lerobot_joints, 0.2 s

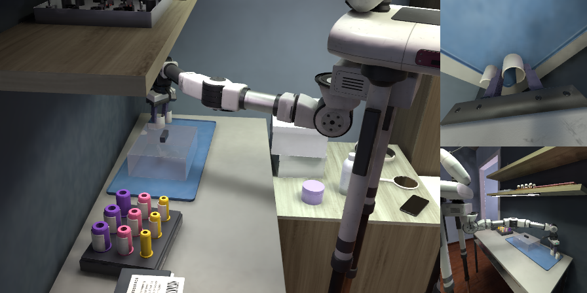R joints -12 92 95 46 89 79 -22, 952 -138 825, 16 -4 -99, 21 98 0, 44. Torso joints 570. Base. Camera -20 1201 1555, 41 -79 -46, -88 -47 3
{"j1.pos": -12.2, "j2.pos": 91.5, "j3.pos": 94.8, "j4.pos": 46.2, "j5.pos": 89.0, "j6.pos": 78.9, "j7.pos": -22.1, "grip.pos": 40, "t1.pos": 570.5, "forward.pos": 0.0, "left.pos": 0.0, "turn_left.pos": 0.0}

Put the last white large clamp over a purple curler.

{"j1.pos": -12.3, "j2.pos": 92.5, "j3.pos": 94.4, "j4.pos": 46.4, "j5.pos": 88.5, "j6.pos": 79.9, "j7.pos": -22.0, "grip.pos": 32, "t1.pos": 570.4, "forward.pos": -0.1, "left.pos": 0.2, "turn_left.pos": 0.0}
